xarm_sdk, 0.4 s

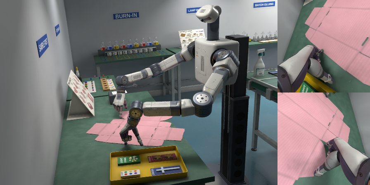R 623 -179 824, -12 -21 -97, 48 84 -24, 72, tips 15 -12 123, 15 106 124, 6 44 74, -10 40 66, -21 39 60. L 636 280 824, -15 18 -97, -62 75 24, 72, tips 15 12 123, 15 -106 124, 6 -44 75, -10 -40 66, -21 -39 60. Base. Camera 815 1592 1544, -16 -94 -31, -98 19 -7
right.set_servo_cartesian([622.9, -178.6, 824.4, -166.3, 0.1, 150.3])
right.set_gripper_position(638)
right.move_thumb(15.1, -12.3, 123.0)
right.move_index(14.9, 105.6, 123.7)
right.move_middle(6.0, 43.9, 74.0)
right.move_ring(-9.7, 39.8, 66.3)
right.move_little(-21.4, 39.0, 59.9)
left.set_servo_cartesian([635.9, 280.2, 824.3, 166.4, 0.2, -140.1])
left.set_gripper_position(638)
left.move_thumb(15.1, 12.3, 123.0)
left.move_index(14.9, -105.7, 123.6)
left.move_middle(6.0, -43.8, 74.7)
left.move_ring(-9.8, -39.8, 66.1)
left.move_little(-21.5, -39.0, 59.9)
base.move(0.0, 0.0, 0.0)

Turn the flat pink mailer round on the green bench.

right.set_servo_cartesian([620.7, -175.7, 825.4, -166.1, 0.1, 150.4])
right.set_gripper_position(637)
right.move_thumb(14.9, -12.0, 123.1)
right.move_index(15.4, 105.6, 124.1)
right.move_middle(5.9, 43.4, 74.6)
right.move_ring(-9.8, 39.8, 66.1)
right.move_little(-21.3, 39.0, 59.9)
left.set_servo_cartesian([635.7, 278.3, 825.3, 166.1, 0.2, -140.2])
left.set_gripper_position(637)
left.move_thumb(15.0, 12.0, 123.1)
left.move_index(15.4, -105.7, 124.1)
left.move_middle(5.9, -43.6, 75.1)
left.move_ring(-9.8, -40.0, 66.0)
left.move_little(-21.3, -39.0, 59.9)
